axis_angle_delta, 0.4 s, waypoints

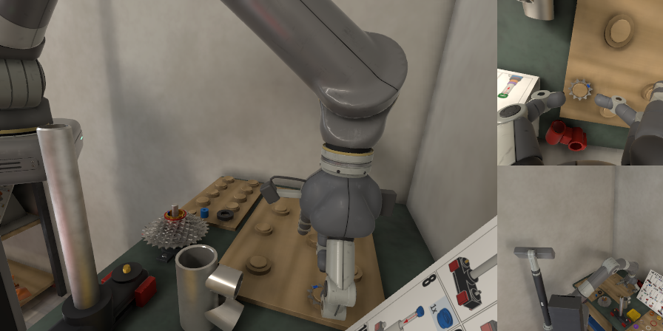R 506 -450 41, 0 0 -100, 58 82 0, 48, tips 0 -36 158, 30 124 157, 0 35 160, -30 125 157. Camera 259 -678 320, 42 85 -31, 90 -44 4

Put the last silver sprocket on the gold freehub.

position: -0.1 0.2 -2.1; rotation: 0.17 0.14 -0.98 0.1; gripper: 4.8; thumb: 0.0 0.0 0.0; index: 0.0 0.0 0.0; middle: 0.0 0.0 0.0; ring: 0.0 0.0 0.0
